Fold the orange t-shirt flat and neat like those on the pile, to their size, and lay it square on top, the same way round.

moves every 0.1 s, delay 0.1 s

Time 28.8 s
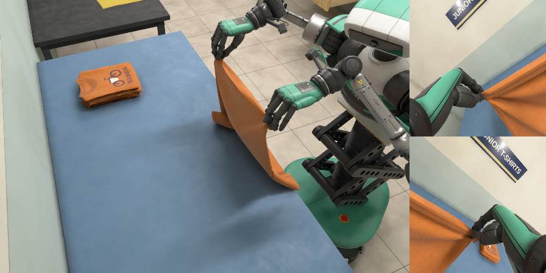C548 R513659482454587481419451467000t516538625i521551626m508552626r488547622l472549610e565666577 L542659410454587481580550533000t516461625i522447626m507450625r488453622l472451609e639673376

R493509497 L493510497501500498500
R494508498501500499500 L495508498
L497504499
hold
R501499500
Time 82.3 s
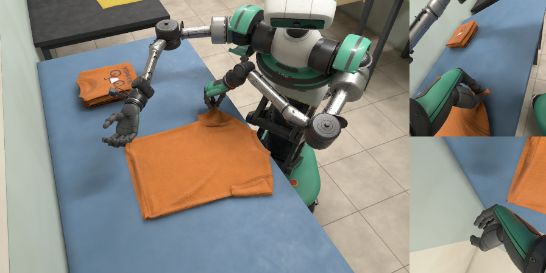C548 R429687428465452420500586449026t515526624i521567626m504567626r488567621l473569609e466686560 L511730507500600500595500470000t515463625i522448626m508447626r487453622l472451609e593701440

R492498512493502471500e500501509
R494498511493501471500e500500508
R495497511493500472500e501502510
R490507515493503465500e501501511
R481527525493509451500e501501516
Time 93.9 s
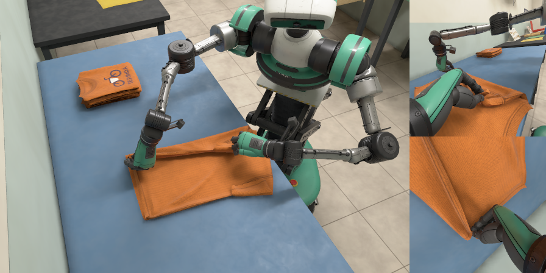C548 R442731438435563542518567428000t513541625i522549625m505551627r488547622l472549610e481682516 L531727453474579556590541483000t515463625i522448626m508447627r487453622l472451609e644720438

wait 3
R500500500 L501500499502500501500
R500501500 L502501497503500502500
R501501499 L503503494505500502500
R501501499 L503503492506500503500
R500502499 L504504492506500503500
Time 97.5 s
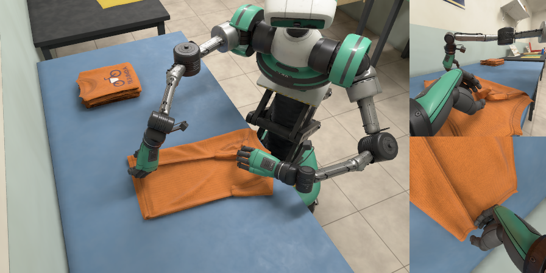C548 R446728432435563542518567428025t515526624i521567625m504567625r487567621l472570609e486681509 L537727439468564569585552492026t515474624i521433625m504433625r488433621l473431609e645723441

R506486494496501497500 L507489489496500498500
R505482495494501495500 L506484490494500497500
R506480495493501493500 L506481490491500496500
R506479496491502491500 L507478490489500494500
R507477496489502490500 L507476489487500493500
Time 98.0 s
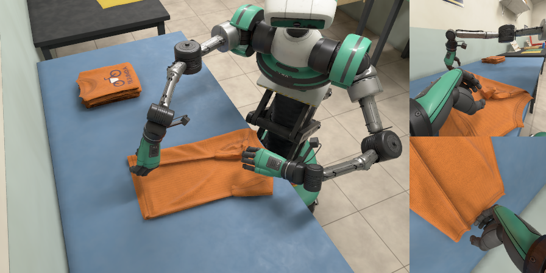C548 R449722429438569538521561424025t515526624i521567625m504567625r487567621l472570609e487678509 L540722434470570565587548489026t515474624i521433625m504433625r488433621l473431609e646718438

R507474496487502489500 L507473490486501493500
R506474497488502489500 L507474491486500494500
R503483498492501493500 L504483494491500496500
R502494499497501497500
hold
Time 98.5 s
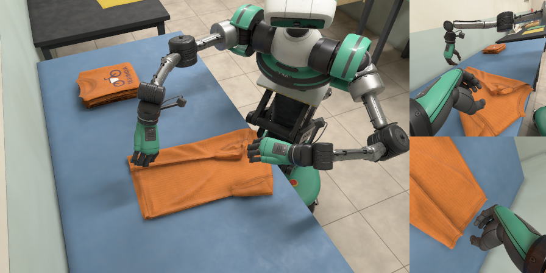C548 R453710427454585524527540413025t515526624i521567625m504567625r487567621l472570609e482675514 L544710428478586546591534479026t515474624i521433625m504433625r488433621l473431609e645708433

L500500500
L500499501t500503500i500497500m500496500r500496500l500497500
R500499501 L499499505498501500500t500504500i500496500l500496500
L497499510495502499500
L495499513493503498500e498494497
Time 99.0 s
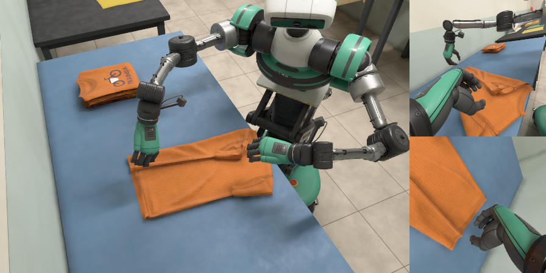C548 R453710426455586524527539412025t515526624i521567625m504567625r487567621l472570609e482676514 L544710428479587545592533477031t515476624i521430625m504430625r488430621l473428609e645708433

L494499515493504498500e496493497
L493499517492504498500
L492500519490505497500
L492501520489505496500
L492501520488505496500
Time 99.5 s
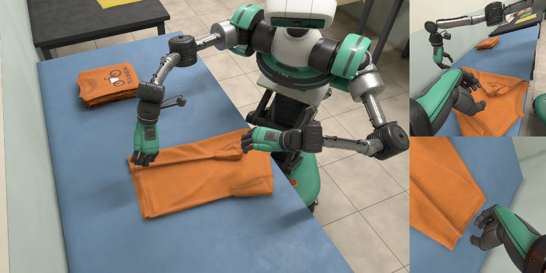C548 R453710426455586524527539412025t515526624i521567625m504567625r487567621l472570609e482675514 L541710436486593533591525467033t515477624i521429625m504429625r488429621l473427609e643705431

L492501519488505496500
L492503519488506496500
L493504517488506495500
L494504516488505495500
L494505513488505495500
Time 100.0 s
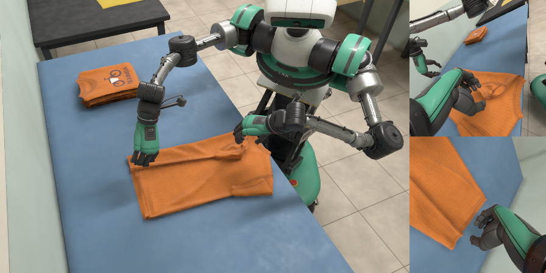C548 R453710426455586524527539412025t515526624i521567625m504567625r487567621l472570609e482675514 L538712445496599512588510454033t515477624i521429625m504429625r488429621l473427609e636702429

L495506511489505495500
L497506508489504496500
L498507506490504496500
L498510504491504496500
L499513502491503496500
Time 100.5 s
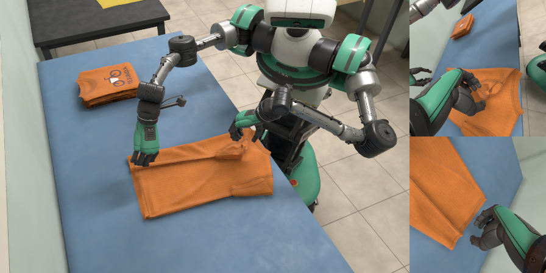C548 R453710426455586524527539412025t515526624i521567625m504567625r487567621l472570609e482675514 L536715449504600492584492446033t515477624i521429625m504429625r488429621l473427609e629698428

L499518501492502496500
L498521501494502497500
L498521501495502497500
L499518500496501498500
L500510500e501499499
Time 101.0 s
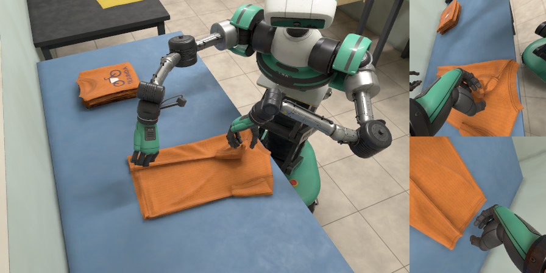C548 R453710426455586524527539412025t515526624i521567625m504567625r487567621l472570609e482675514 L535725449510597478581479445033t515477624i521429625m504429625r488429621l473427609e626699429

hold
hold
hold
hold
hold
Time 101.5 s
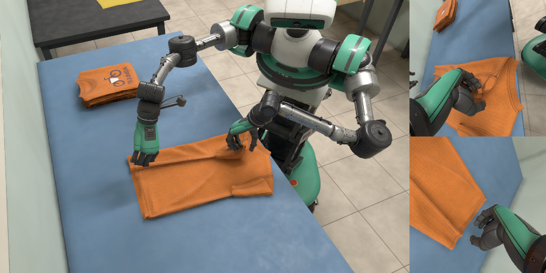C548 R453710426455586524527539412025t515526624i521567625m504567625r487567621l472570609e482676514 L535727449510597477580478445033t515477624i521429625m504429625r488429621l473427609e626699429

L500501500t500496500i500505500m500505500r500504500l500505500
L499502500
Lt500496500i500505500m500505500r500504500l500505500
Lt500497500i500505500m500505500r500504500l500505500
Lt500497500i500505500m500505500r500504500l500505500
Lt500497500i500505500m500505500r500504500l500505500
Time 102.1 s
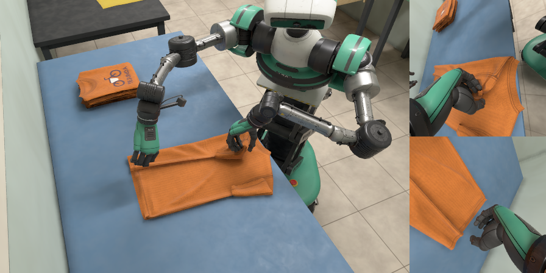C548 R453710426455586524527539412025t515526624i521567625m504567625r487567621l472570609e482676514 L535728449510597477581478445021t515472624i521436625m504436625r488435621l472434609e626699429

Lt500496500i500505500m500505500r500504500l500504500
Li500505500m500505500r500504500l500504500
Lt500496500i500505500m500505500r500504500l500504500
Lt500496500i500505500m500505500r500504500l500504500
Lt500496500i500506500m500506500r500504500l500504500
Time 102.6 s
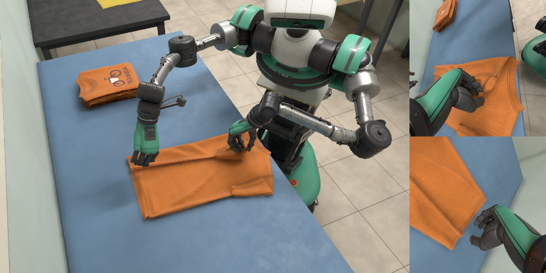C548 R453710426455586524527539412025t515526624i521567625m504567625r487567621l472570609e482676514 L535728449510597477581478445008t515467624i521444626m504444626r488441621l472441609e626699429

Lt500496501i500506500m500506500r500504500l500505500
Lt500496500i500506499m500506499r500505500l500505500
Lt500495500i500506499m500505500r500505500l500505500
Lt500493499r500505500l501505500
Lr500505500
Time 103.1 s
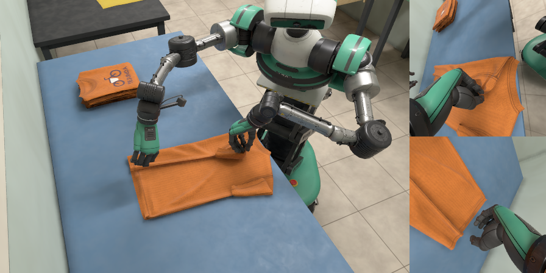C548 R453710426455586524527539412025t515526624i521567625m504567625r487567621l472570609e482676514 L535728449510597477581478445000t515464625i522450626m504452626r488448622l472448609e626699429

Lt501488497i499507498m500504498r500504500
Lt503472488i497515493m501508495r500503500
Lt505459477i496523488m501512492
Lt506456474i494525487m501513492
hold
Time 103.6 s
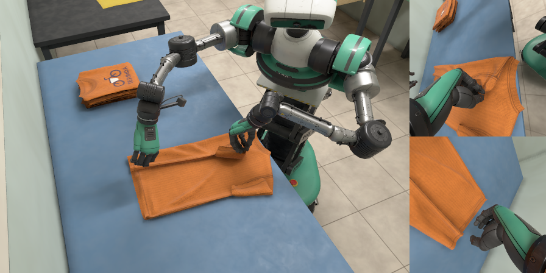C548 R453710426455586524527539412025t515526624i521567625m504567625r487567621l472570609e482676514 L535728449510597477581478445000t515461625i524450626m505452626r487453622l473451609e626699429

hold
Li495525486
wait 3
L500495502
L500491503
L500487505
L499485506
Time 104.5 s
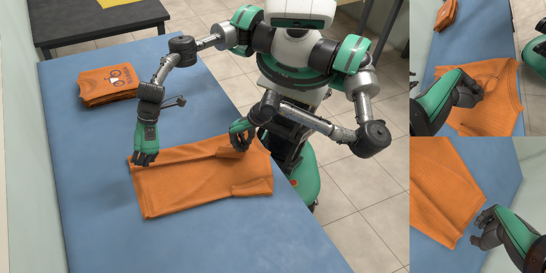C548 R453710426455586524527539412025t515526624i521567625m504567625r487567621l472570609e482676514 L535726449510597477581478445000t514460624i522450626m505452626r487453622l473451609e626699429

L499483508
L498482509
L498481511
L497481513
L496480516499501499500
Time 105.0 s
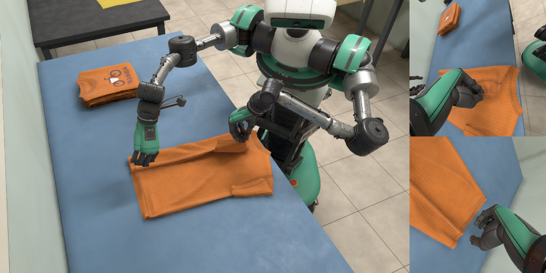C548 R453710426455586524527539412025t515526624i521567625m504567625r487567621l472570609e482676514 L534718453510597476581478445000t514460624i522450626m505452626r487453622l473451609e622695428

L494479518498500498500
L493478521496500498500
L492479524495500498500
L491482526495500498500
L491485527495500497500
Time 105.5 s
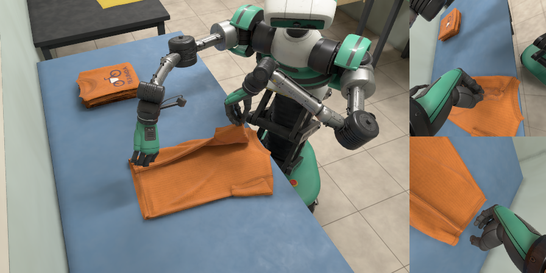C548 R453710426455586524527539412025t515526624i521567625m504567625r487567621l472570609e482676514 L531707463513595472580473446000t514460624i522450626m505452626r487453622l473451609e612688429

L491490527495500497500
L491495527495500498500e477484509
L491498526495500499500e481480509
L491499526496501499500e483477510
L492500525497500498500e482482511
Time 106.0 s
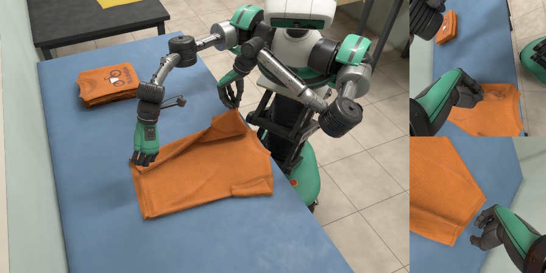C548 R453710426455586524527539412025t515526624i521567625m504567625r487567621l472570609e482676514 L527702477517591463579465449000t514460624i522450626m505452626r487453622l473451609e599679434

L492501524497500498500
L492501522497500499500
L493501521497500499500
L494501519498500499500
L495501517498500499500
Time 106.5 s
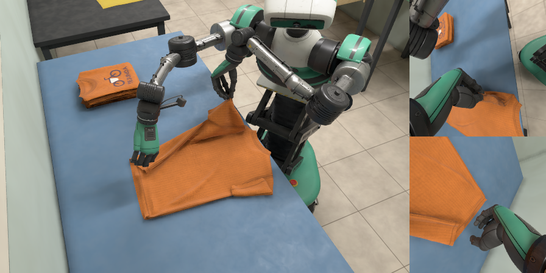C548 R453710426455586524527539412025t515526624i521567625m504567625r487567621l472570609e482676514 L523703488519588458577460451000t514460624i522450626m505452626r487453622l473451609e589672441

L495501514e491490509
L496501511498500500500e494489507
L498500506e497493504
hold
hold
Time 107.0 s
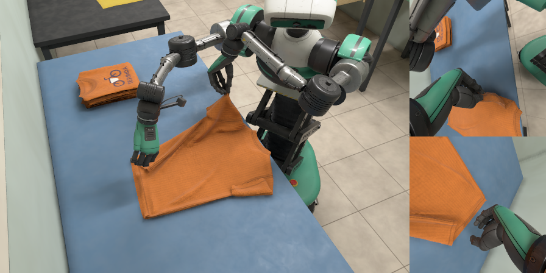C548 R453710426455586524527539412025t515526624i521567625m504567625r487567621l472570609e482676514 L521703495521587454577457453000t514460624i522450626m505452626r487453622l473451609e584669445

hold
hold
L500500501
hold
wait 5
L501501497502500501500
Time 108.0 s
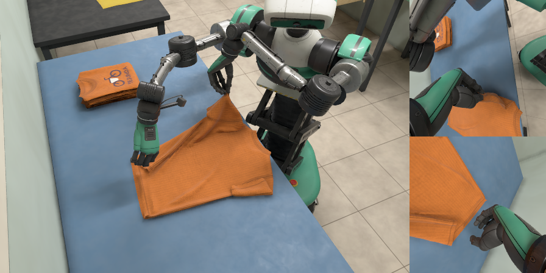C548 R453710426455586524527539412025t515526624i521567625m504567625r487567621l472570609e482676514 L520703496520587454577457453000t514460624i522450626m505452626r487453622l473451609e584669445

L502502494504500501500
L502503491505500502500
L502504490506500503500
L502505488507500504500
L502505487508500504500
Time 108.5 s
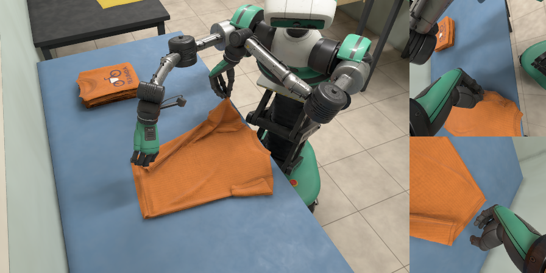C548 R453710426455586524527539412025t515526624i521567625m504567625r487567621l472570609e482676514 L521705492517591462578464449000t514460624i522450626m505452626r487453622l473451609e589672441

L503505484509500504500
L504506483510500504500
L505507482510500505500
L505507481511500506500
L506507479512500506500
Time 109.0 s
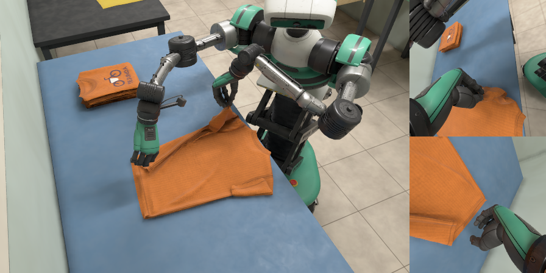C548 R453710426455586524527539412025t515526624i521567625m504567625r487567621l472570609e482676514 L522709484510597478580480444000t514460624i522450626m505452626r487453622l473451609e600682434

L506507478512500506500
L506507477512500506500
L507507477513500506500
L508508477513500506500
L508509477513500506500
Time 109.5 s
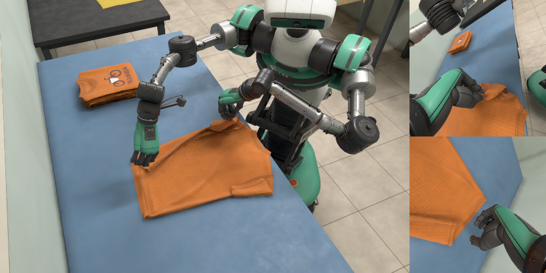C548 R453710426455586524527539412025t515526624i521567625m504567625r487567621l472570609e482676514 L525713473499600502581502442000t514460624i522450626m505451626r487453622l473451609e616695429

L507509477513500506500
L507509477513500506500
L507509478513500506500
L507509479512500506500
L507510480512500505500e517513505
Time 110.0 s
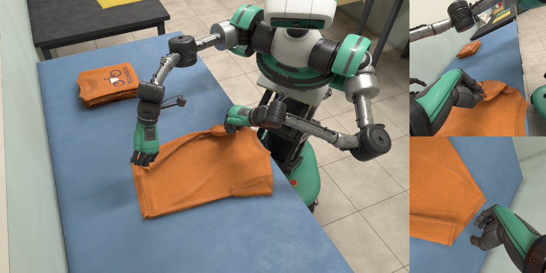C548 R453710426455586524527539412025t515526624i521567625m504567625r487567621l472570609e482676514 L528717462488596526580525445000t514460624i522450626m505451626r487453622l473451609e629706430

L507510481511500505500
L506509482511500505500
L506509483510500505500
L505508485509500504500
L505508486508500504500
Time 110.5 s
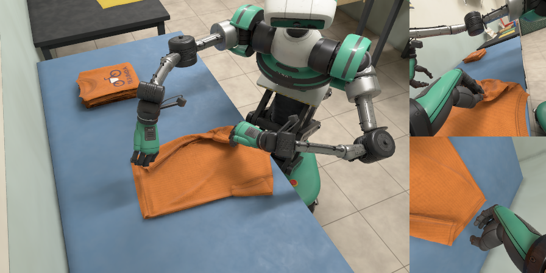C548 R453710426455586524527539412025t515526624i521567625m504567625r487567621l472570609e482676514 L531722453479587544577542452000t514460624i522450626m505451626r487453622l473451609e636713433

L505507488508500504500
L504506490507500503500
L503505492505500502500
L503504493504500502500
L502502496
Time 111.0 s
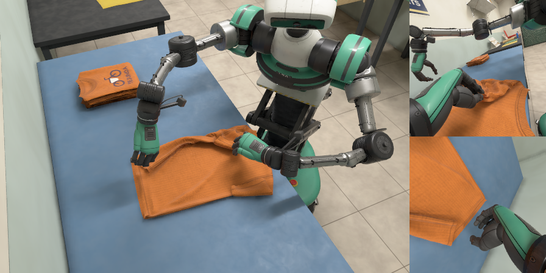C548 R453710426455586524527539412025t515526624i521567625m504567625r487567621l472570609e482676514 L533725447475580555574552458000t514460624i522450626m505451626r487453622l473451609e637717436

hold
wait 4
L500499501
L500499501501500500500
hold
hold
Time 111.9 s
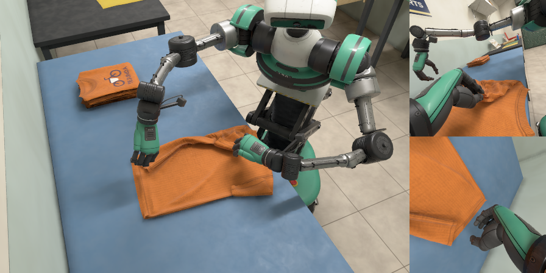C548 R453710426455586524527539412025t515526624i521567625m504567625r487567621l472570609e482676514 L533725447474579556574553459000t514460624i522450626m505451626r487453622l473451609e638718436

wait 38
R500500502499497497500t500496500i500505500m500505500r500505500l500504500
R500500503497495494500t500495500l500505500
R499501504495494492500
R499501505494493490500e490504513
R499504506494491489500
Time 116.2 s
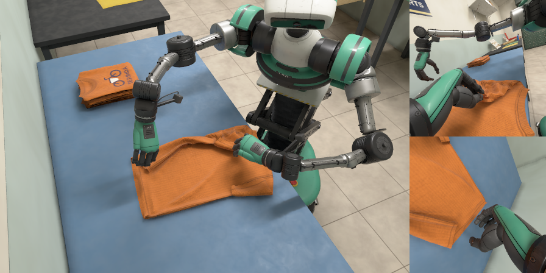C548 R453710427460590518535533412034t515522624i521571625m504572625r487572621l472574609e480677517 L533725447474579556574553459000t514460624i522450626m505451626r487453622l473451609e638718436

R499506506494491489500
R500510506493491488500
R500512506493491488500
R499515507494492490500
R500517507495493491500
